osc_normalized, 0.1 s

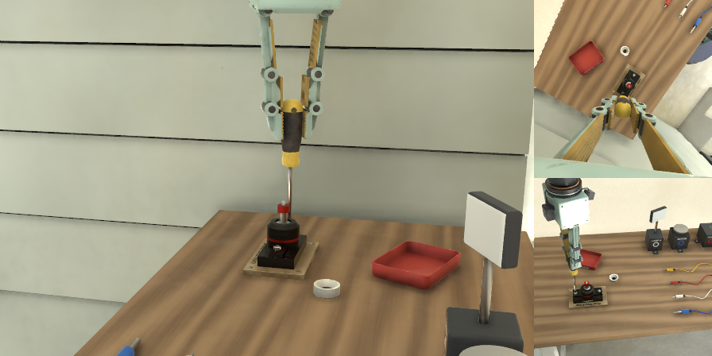R 770 -430 1057, 1 1 -100, -40 92 0, 30. Camera -237 -620 1234, 94 21 -25, 22 -98 0

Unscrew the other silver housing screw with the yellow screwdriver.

[0.005, -0.002, 0.000, 0.000, 0.001, 0.244, 0.76]
